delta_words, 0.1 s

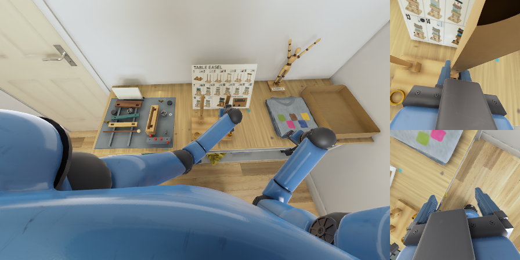R 492 649 282, 24 92 31, 66 8 -75, 94. L 181 710 527, -1 73 69, 100 -1 2, 23. Base. Camera 1593, 0 88 48, 100 0 0

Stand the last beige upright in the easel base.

R right 0 L right 0 tipaway 0 open 21 B500500500
